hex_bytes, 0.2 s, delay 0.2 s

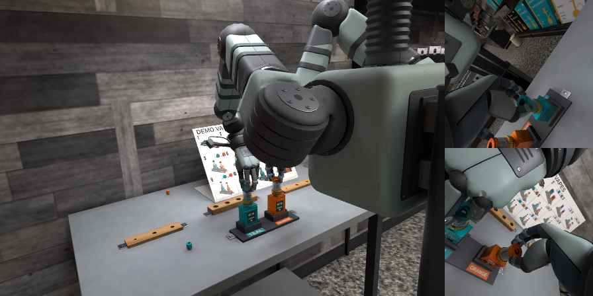R 144 311 830, -1 100 0, -37 0 93, 19, tips 6 24 103, 20 53 105, 6 58 106, -9 36 47. L 49 311 775, 0 100 -2, -36 1 93, 18, tips 17 -24 104, 20 -55 105, 4 -55 105, -8 -36 47. Base. Camera 451, -2 24 97, 100 7 0

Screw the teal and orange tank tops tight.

8077FB800800800800F2E7F27D781C80982080B80181F815800800800800800800800800800F5A8188338197FD7EC8078087E7816800800800800800800
